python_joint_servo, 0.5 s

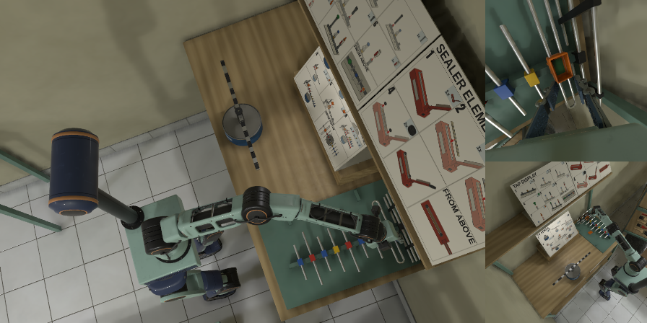R joints 5 66 -32 52 35 44 59, 776 -258 84, 40 -18 -90, 91 -1 40, 40. Torso joints 387. Base. Camera 370 -372 1782, 0 33 -94, 94 -32 -11
arm.servo_j([0.087, 1.147, -0.555, 0.905, 0.615, 0.763, 1.033])
arm.gripper.move(0.040)
torso.move(0.387)
base.move(0.000, 0.000, 0.000)

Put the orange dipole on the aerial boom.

arm.servo_j([0.089, 1.148, -0.552, 0.907, 0.617, 0.757, 1.030])
arm.gripper.move(0.000)
